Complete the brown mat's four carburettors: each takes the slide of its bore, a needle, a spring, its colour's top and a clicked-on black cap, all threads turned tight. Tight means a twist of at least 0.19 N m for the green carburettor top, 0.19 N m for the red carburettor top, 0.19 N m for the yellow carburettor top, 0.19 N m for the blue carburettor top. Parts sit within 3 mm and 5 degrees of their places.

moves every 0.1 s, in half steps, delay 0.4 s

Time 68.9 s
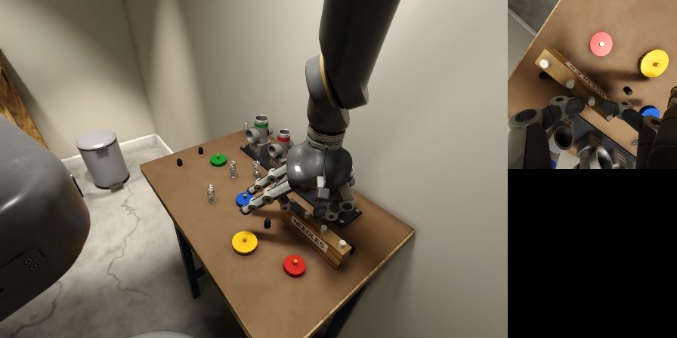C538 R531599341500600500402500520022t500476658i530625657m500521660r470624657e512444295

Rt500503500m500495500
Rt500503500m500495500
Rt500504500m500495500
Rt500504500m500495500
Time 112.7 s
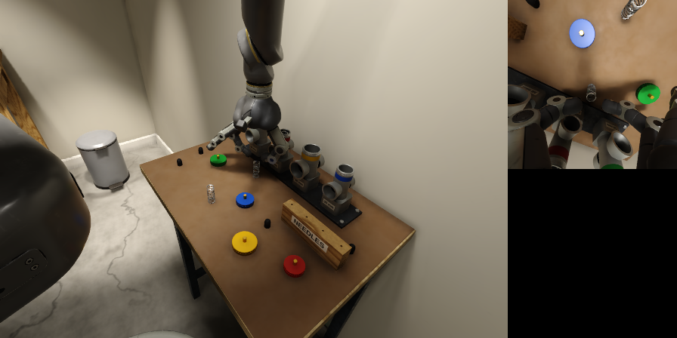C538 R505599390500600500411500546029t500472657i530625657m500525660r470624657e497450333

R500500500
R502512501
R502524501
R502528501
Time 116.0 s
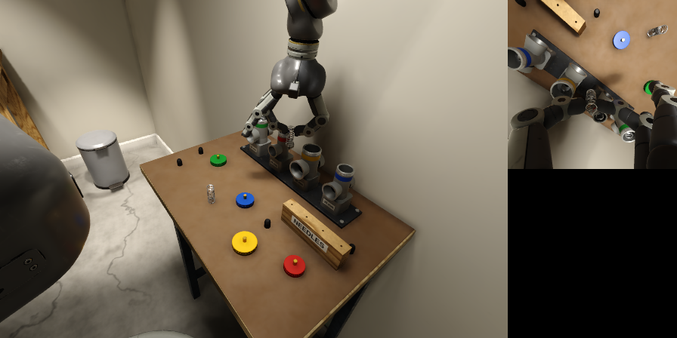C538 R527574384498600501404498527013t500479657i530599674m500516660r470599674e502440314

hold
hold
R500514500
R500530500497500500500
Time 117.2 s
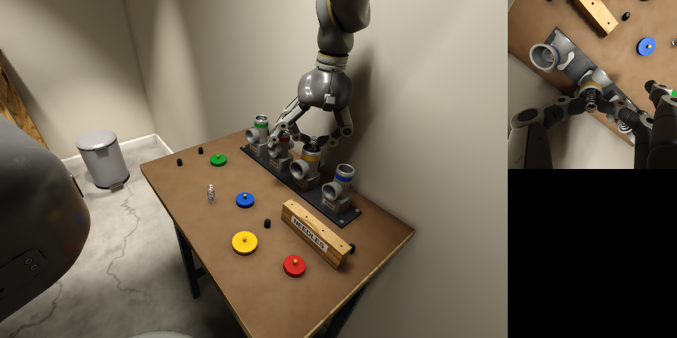C538 R539581381497600499402497520013t500479657i530595676m500516660r470595676e509448313

Rt500503499i500499501m500493497
Rt500501500i500500501m500498499
Rt500499500i500500499m500501500
Rt500498500i500500499m500502500
Rt500496500m500503500
Rt500495500i500501500m500504500
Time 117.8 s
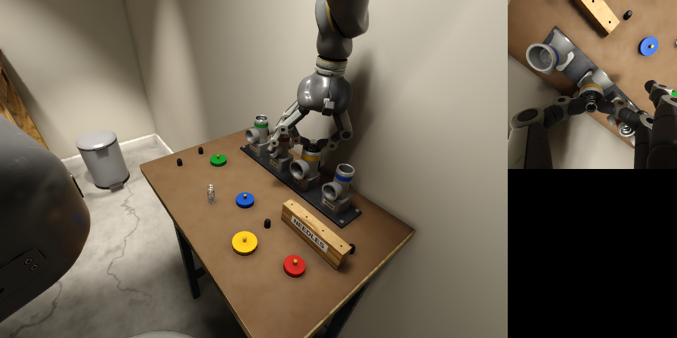C538 R539583381497600499402497520013t500479657i530595676m500516660r470595676e509449314

Rt500494500i500515493m500507500r500514492
Rt500497500i500517491r500522487
Ri500521488r500523486
Ri500517488r500516489
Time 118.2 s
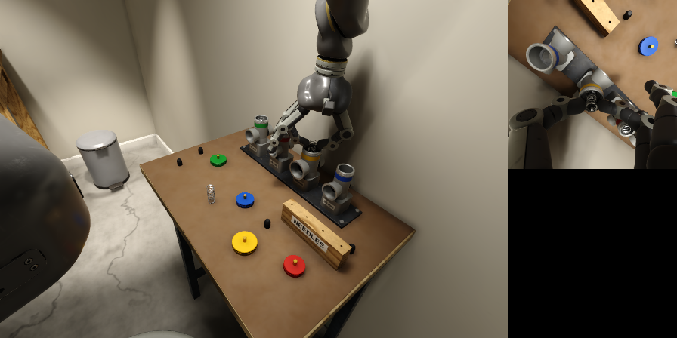C538 R539583381497600499402497520018t500477658i530595675m500518660r470595676e509449314

R498496499i500512491r500510492
R490482497i500506495
R475470493r500504497
R444480485
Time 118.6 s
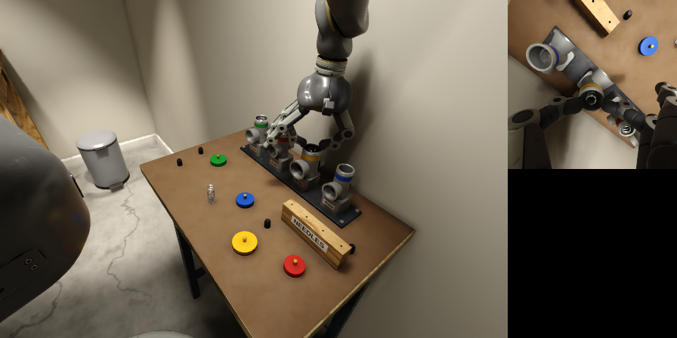C538 R539583381497600499402497520028t500473658i530612667m500524660r470614666e509449314

R414502478500498500500
R397522474500496500500i500501499r500501499
R392532473500496500500
R393536472501496498500
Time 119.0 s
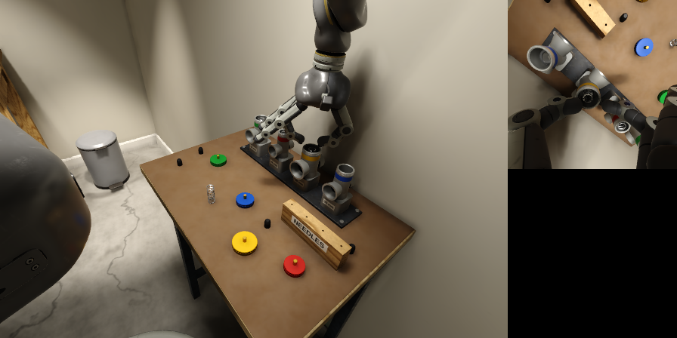C538 R536579380497600499402497520029t500472658i530623659m500525660r470624658e507445312

R396538471500496497500r500502498
R395540473498496499500
R394540475500496500500
R401540475
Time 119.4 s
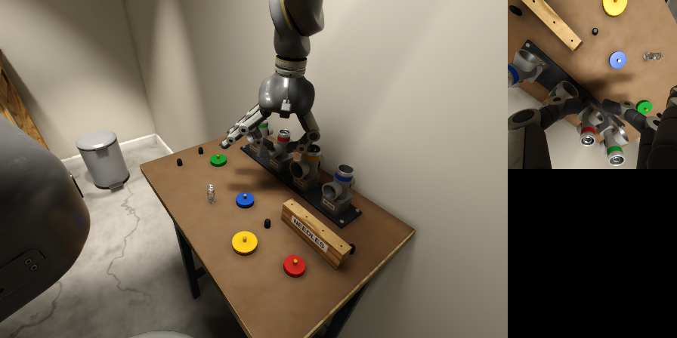C538 R515583375498600500402498518029t500473658i530624657m500525660r470623658e500438313

R411538475500498500500
R433536482500498500500r500503497
R460530490500498500500
R484518495
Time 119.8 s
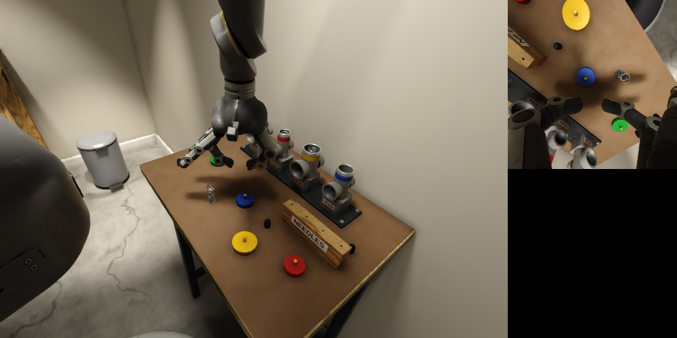C538 R492591368500600500401500515029t500473658i530625657m500525660r470623659e491435322

R497504498
hold
hold
R500514500
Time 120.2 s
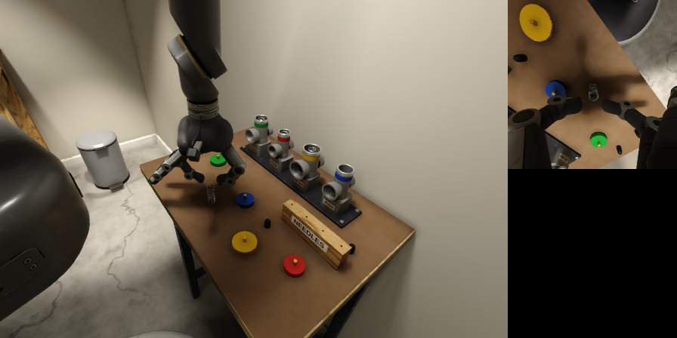C538 R478599364500600500401500514029t500473658i530625657m500525660r470623659e481436334

R502526501
R502530501
R500524500
R500514500
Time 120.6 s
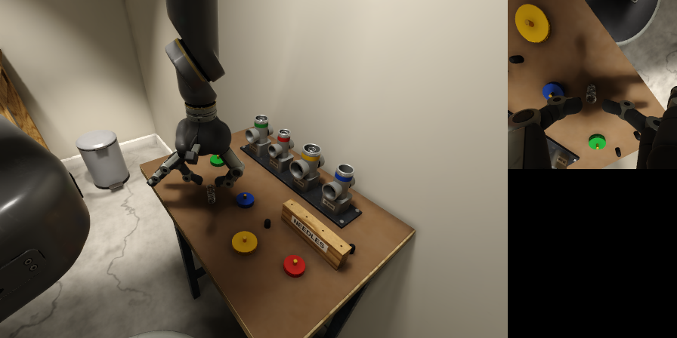C538 R477600364500600500401500514029t500473658i530625657m500525660r470622659e481437335

hold
hold
hold
Rt500505500m500495500r500502498
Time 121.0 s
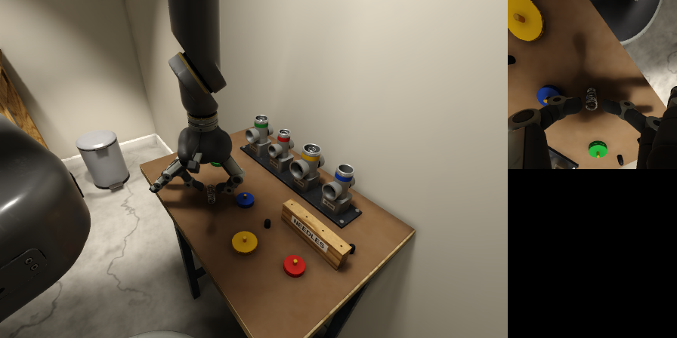C538 R477606364500600500401500514029t500473658i530625657m500525660r470622659e480441340

hold
Rm500495500
Rt500503500m500495500
Rt500503500m500495500
Rt500503500m500495500
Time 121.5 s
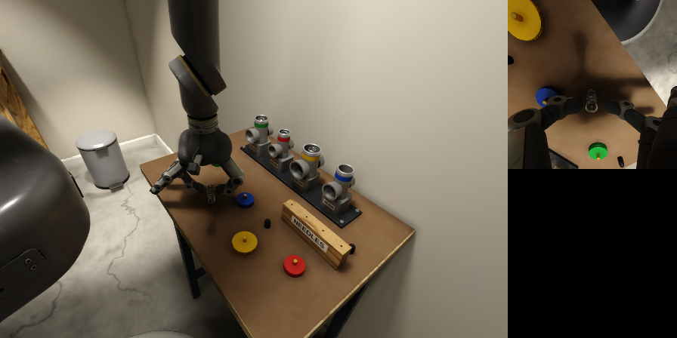C538 R477606364500600500401500514025t500474658i530625657m500523660r470622659e480441340

Rt500504500m500494500
Rt500500499i500499501m500497498
Rt500502498i500496504m500494496r500499500
Rt500504497i500493506m500492495r500495504
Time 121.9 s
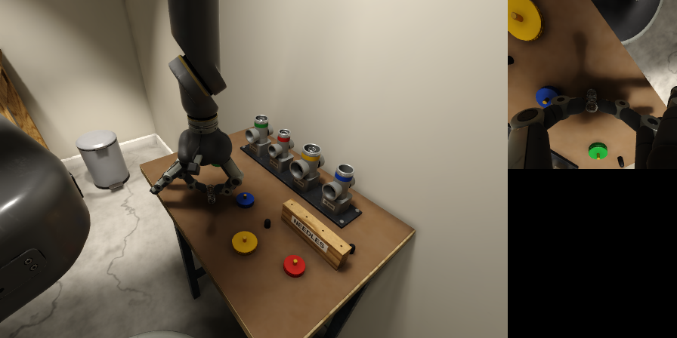C538 R477606364500600500401500514016t500478658i530625657m500517661r470621660e480441340

R506490499i500491507r500492506
R514470498t500506497i500490508m500492496r500494505e525482461
R537456498t500505498i500493505r500496503e536474439
R568452496i500497502r500498501e546476427
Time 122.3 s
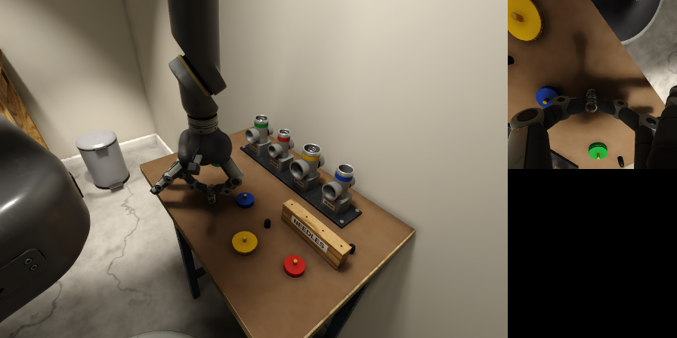C538 R477606364500600500401500514014t500478658i530623659m500516660r470619662e480441340

R589452495i500498501m500491496
R602454495i500497502
R609456492500500503500t500505498i500496503r500496502
R610456493i500495503r500495503
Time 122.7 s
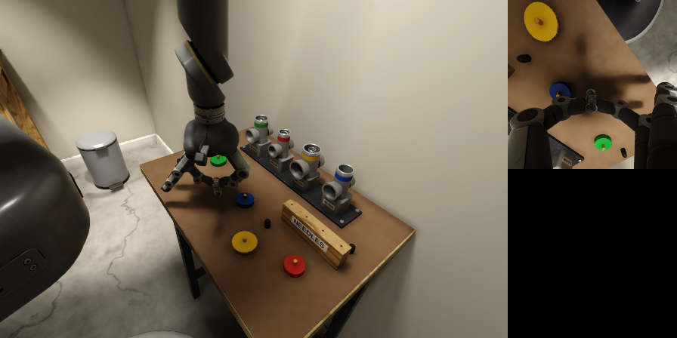C538 R483599364500600500401500513013t500479657i530610669m500515660r470610669e484437333

R610456493i500498501r500494503
R609456495i500501499r500495503
R609456495500500500500i500499500r500496502
R609458495i500497501r500496502
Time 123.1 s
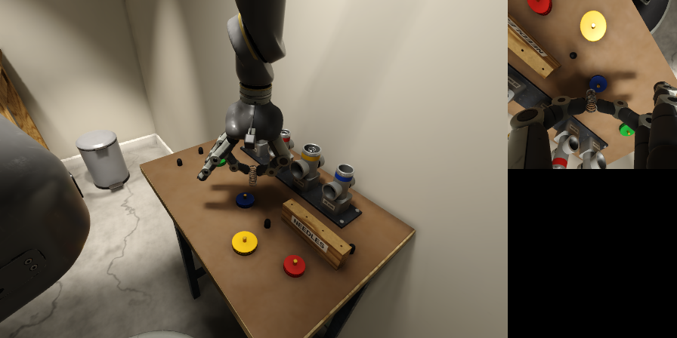C538 R506589363499600500401499514013t500479657i530607671m500515660r470606671e496435315

R608460494
R602462495500500500500i500495502r500497501
R589472495i500495503r500497501
R565490497500500500500i500494503
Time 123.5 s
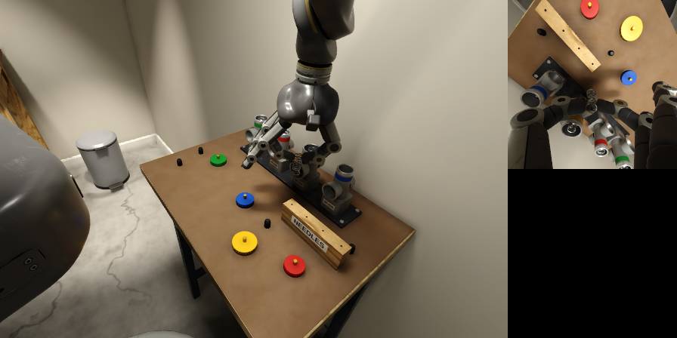C538 R530579362498600500401498513013t500479657i530604672m500515660r470601674e503436302

R537502498i500495502r500497501
R516502499i500498501
Ri500499500
hold
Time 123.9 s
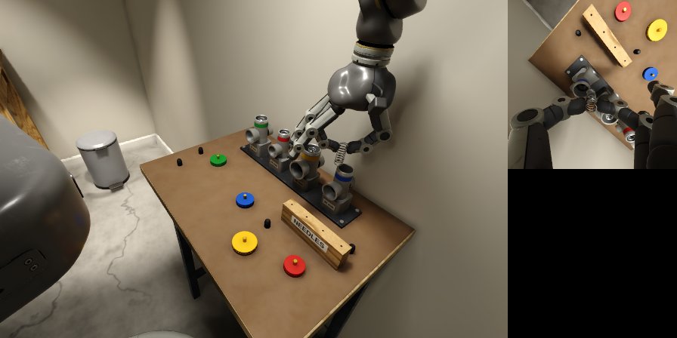C538 R550572361497600500401497513013t500479657i530599675m500515660r470597676e508440297

hold
R499516502
R499530502
R500538503
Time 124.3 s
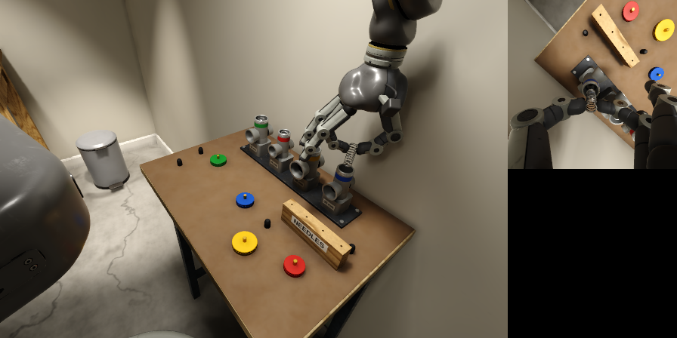C538 R554572361497600500401497513013t500479657i530595676m500515660r470594676e510442297

R502536501
R500530500
R498520499
R498510499
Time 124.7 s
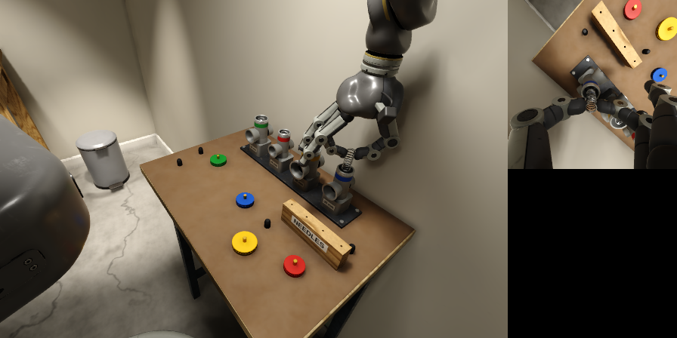C538 R554577361498600500401498513013t500479657i530595676m500515660r470594676e511444298

hold
hold
hold
Rt500503499m500496498
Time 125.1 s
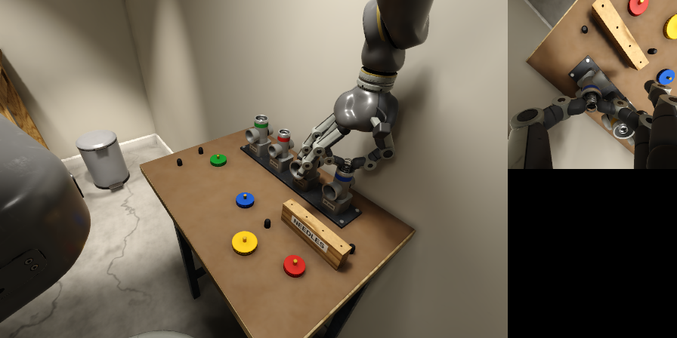C538 R554583361498600500401498513013t500479657i530595676m500515660r470594676e513448300

Rt500501500m500499500
Rt500498500m500501500
Rt500497500m500502500
Rt500495500m500503499
Rt500492500i500509496m500510499r500509496
Rt500486502i500517491m500517500r500517491
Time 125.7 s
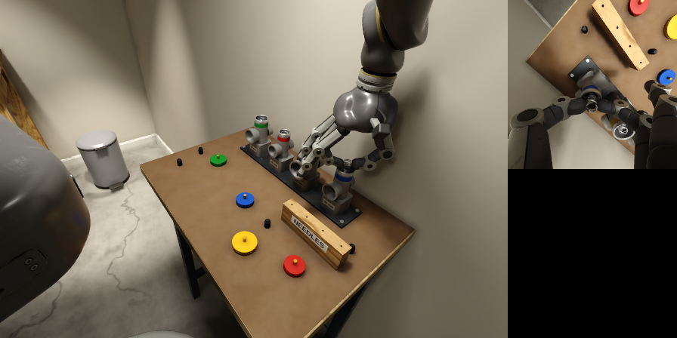C538 R554583361498600500401498513014t500479658i530595676m500516661r470594676e513448300

Rt500487503i500517490m500517503r500520488
Ri500516489r500516490
Ri500515489r500514489
Rr500511492
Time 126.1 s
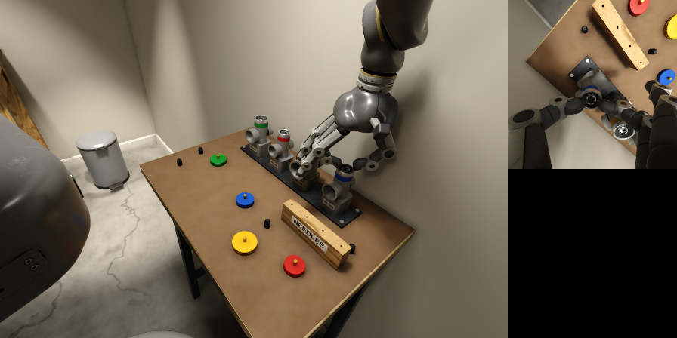C538 R554583361498600500401498513026t500473658i530599674m500522660r470598675e513448300

Ri500507494
R494490498r500504497
R485474494r500501499
R462474481i500502499
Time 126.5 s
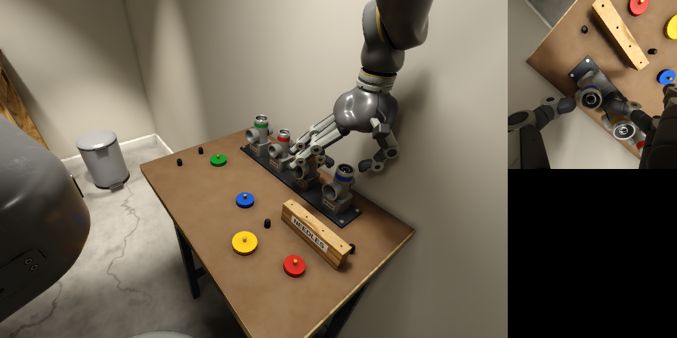C538 R554583361498600500401498513051t500462660i530620661m500536663r470619662e513448300

R429496464
R411518452
R403532449
R403540449
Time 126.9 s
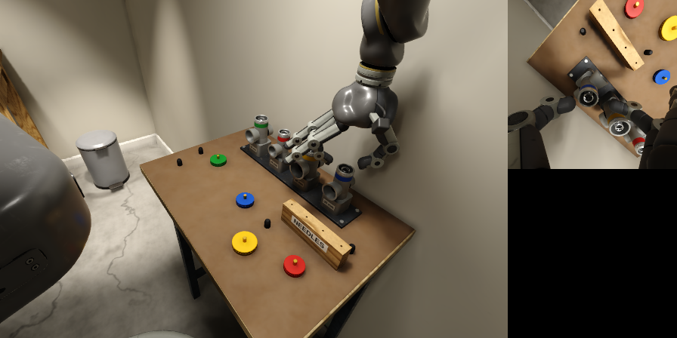C538 R551579360498600500401498513052t500461661i530624657m500536663r470624658e512445299

R402544451
R402544451
R403546452
R411548455
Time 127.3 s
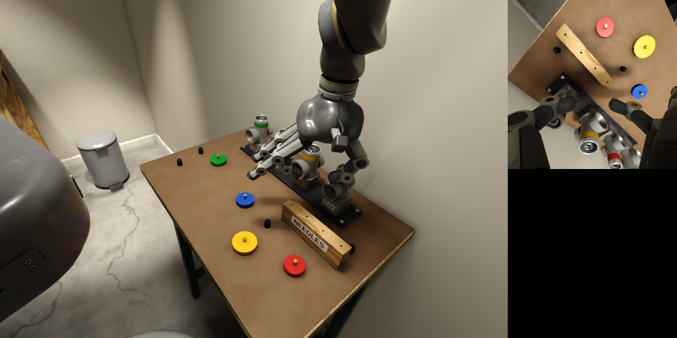C538 R532584349498600501401498513052t500462661i530625657m500536663r470624657e505437296

R425550460498500499500e482508567
R439550468e480516580
R457548480e480524585
R478540489e483526575
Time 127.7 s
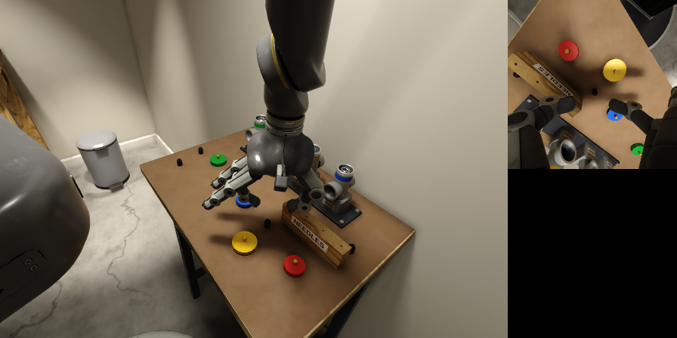C538 R511594338498600501401498513052t500462661i530625657m500536663r470624657e500433301

R492520494e490516540
Re497504510
R501500498
hold
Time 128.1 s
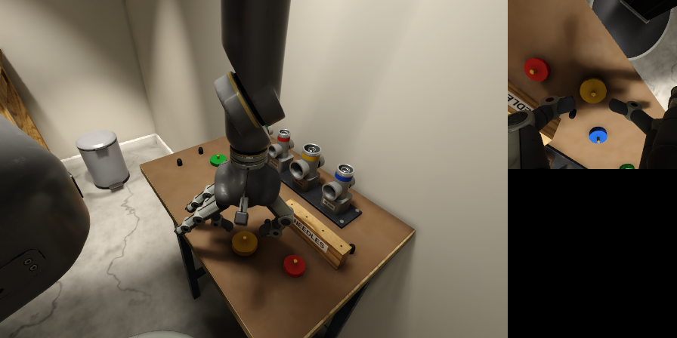C538 R499605332499600500401499513052t500462661i530625657m500537663r470624657e496437318

hold
R499512502
R500524500
R499526502
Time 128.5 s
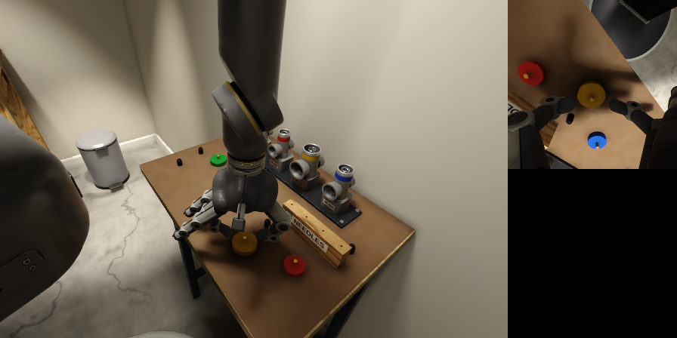C538 R499606332499600500401499513052t500462661i530625657m500537663r470624657e494439323

R502522501
R501512498
hold
hold
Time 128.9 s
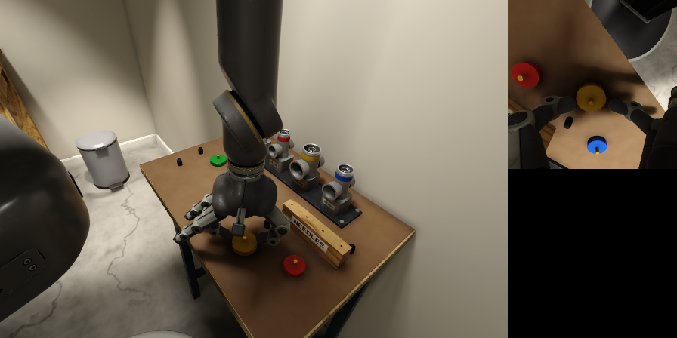C538 R499610332498600500401498513052t500462661i530625657m500537663r470624657e493441329

Rt500504497m500496497
R500500500t500505497m500495497
Rm500495498
Rm500496499
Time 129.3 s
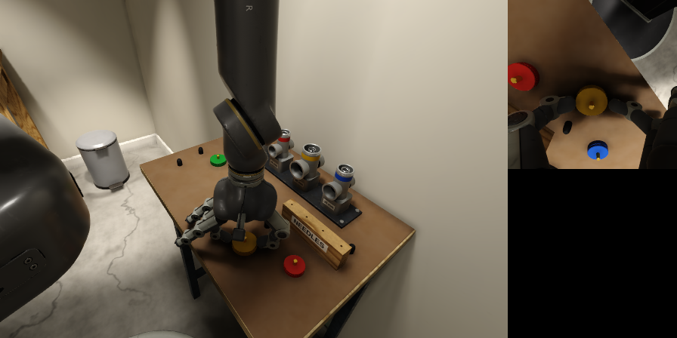C538 R499612332499600500401499513052t500461661i530625657m500537663r470624657e490444335

Rt500498502m500498500
Rt500501501i500496503m500494498r500497503
R499498502i500493506r500493506
R502490504502500501500t500503498i500493506
R507480508i500492506
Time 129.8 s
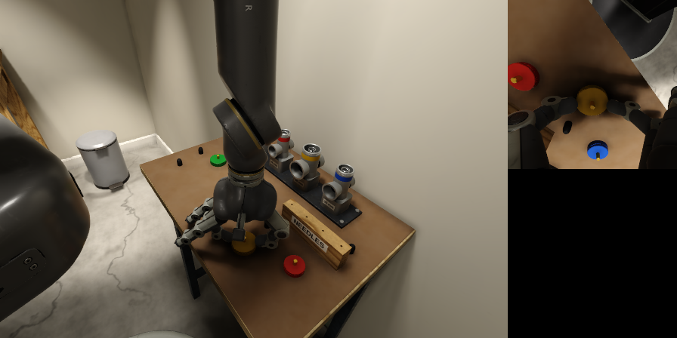C538 R499612332499600500401499513044t500465658i530625657m500532660r470624657e490444335

R510476507t500504497i500493505m500495498r500495504
R512474511500500500500i500493505m500494498r500493505e552484402
R521468526t500505498i500492505m500493498r500493505e549488399
R532462537i500492505m500492497r500494504
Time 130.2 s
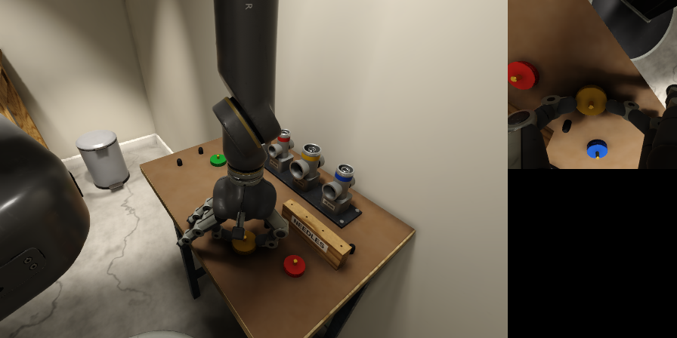C538 R499611333498600500401498513044t500464659i530619661m500531660r470619662e491443333

R536460542t500506498i500492505m500491497r500494504
R544454554500500500500i500492504m500490497r500493504
R558446569t500507498i500492504m500489496r500493504
R567442581i500493503r500494504
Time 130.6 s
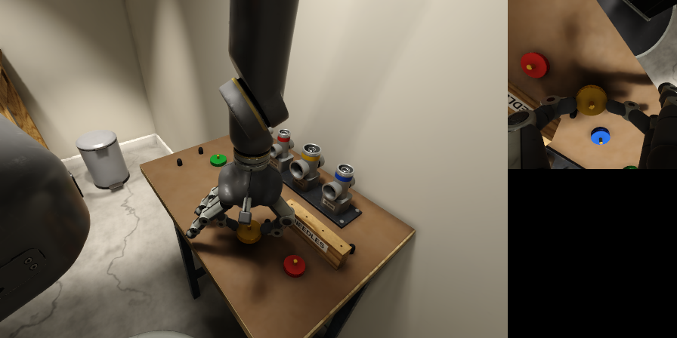C538 R502605336499600500401499513044t500464658i530611668m500531660r470612667e501439314

R568440582t500507497i500495503r500493504
R568440582
R566440582501500498500i500497501r500498501
R567448581i500498501r500498500
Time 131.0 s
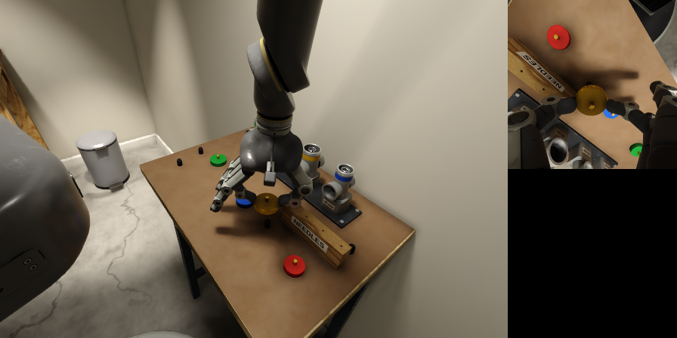C538 R512594348499600500401499513044t500464658i530601673m500531660r470605671e505438302

R568456579500500497500
R552482564
R533510540r500497501
R517520518
